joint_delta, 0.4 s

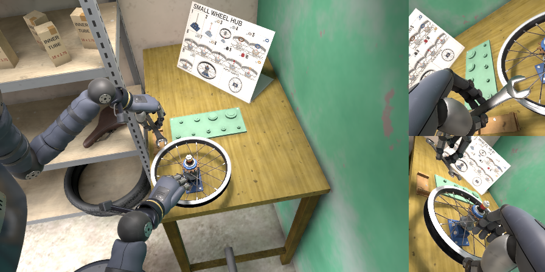R joints 26 11 -66 103 15 -47 17, 409 161 111, 18 29 -94, 50 79 34, 40, tips 15 20 124, 21 75 125, 4 74 126, -12 75 122, -27 77 109. L joints -13 13 30 129 20 -84 1, 380 411 138, 1 1 -100, -95 -30 -1, 13, tips 15 -32 124, 23 -60 126, 6 -60 125, -10 -43 56, -22 -42 51. Torso joints 778. Base. Camera 475 -289 897, 6 63 -77, 98 -17 -6

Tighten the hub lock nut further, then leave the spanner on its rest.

R500500500501500500500501t500499500i500500500m500500500r500499500l500500500 L518495409523352464669487t501489497i499505498m500504498r500500500l501501501 B500500500
